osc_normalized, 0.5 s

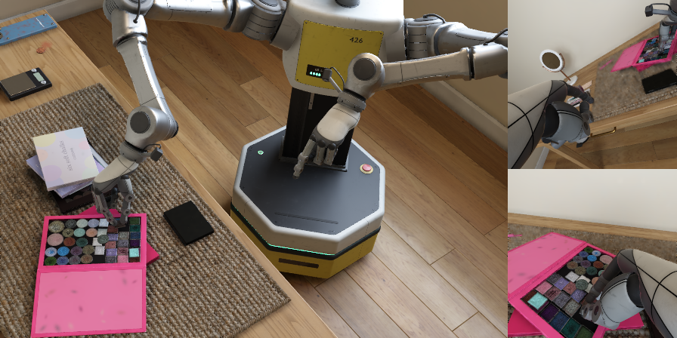R 735 -460 45, 38 23 -90, 47 -88 -2, 0, tips 17 39 135, 17 60 136, 7 47 78, -11 43 69. L 596 -29 183, 16 -8 -98, -89 41 -18, 0, tips 27 -85 102, 31 -118 131, 6 -44 71, -10 -41 63. Camera 1711 -99 1319, -68 -4 -73, -14 99 8

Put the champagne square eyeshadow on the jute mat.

[-0.001, -0.003, 0.043, 0.000, 0.000, 0.000, 1.00, 0.000, 0.000, 0.000, 0.000, 0.000, 0.000, 0.000, 0.000, 0.000, 0.000, 0.000, 0.000, 0.000, 0.000, 0.000, 0.000, 0.000, 0.000, 1.00, 0.000, 0.000, 0.000, 0.000, 0.000, 0.000, 0.000, 0.000, 0.000, 0.000, 0.000, 0.000]
